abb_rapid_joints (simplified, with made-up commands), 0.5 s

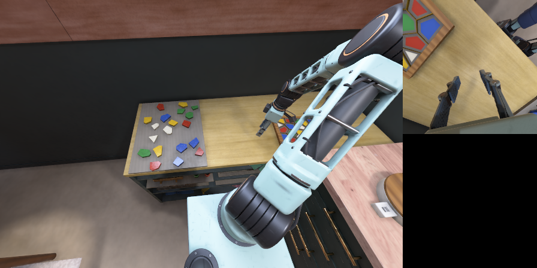R joints 51 42 20 103 -12 38 -80, 448 -260 901, 5 10 -99, -80 59 2, 58. Torso joints 414. Base. Head -6 54. Camera -8 127 1540, 58 -6 -81, -10 -100 0
MoveAbsJ [50.7,42.2,20.0,103.2,-11.7,37.8,-79.7], v10, fine, tool0;
g_MoveTo 58.0;
Set_torso [414.0];
Set_base [0.0,0.0,0.0];
Set_head [-5.7,54.4];

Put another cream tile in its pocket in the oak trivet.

MoveAbsJ [31.8,38.1,17.2,110.7,-10.5,32.2,-58.6], v300, fine, tool0;
Set_base [0.0,0.1,0.0];
Set_head [-5.8,54.2];
